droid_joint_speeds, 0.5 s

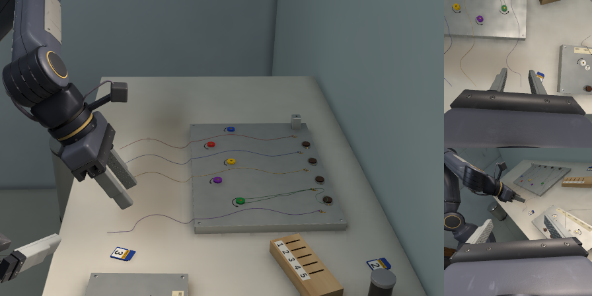R joints -6 16 -14 104 52 72 86, 438 -92 1013, 7 91 -42, 91 -23 -34, 110. L joints 37 38 71 122 91 -69 90, 465 170 874, 50 12 -86, 25 -97 0, 45. Torso joints 404. Camera 768 -531 1397, -18 84 -51, 97 22 3

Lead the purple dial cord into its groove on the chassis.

[0.00, 0.00, 0.00, 0.00, 0.00, 0.00, 0.00, 0.00, -0.14, 0.32, -0.13, -0.47, 0.48, -0.26, -0.16, 0.74, 0.000]
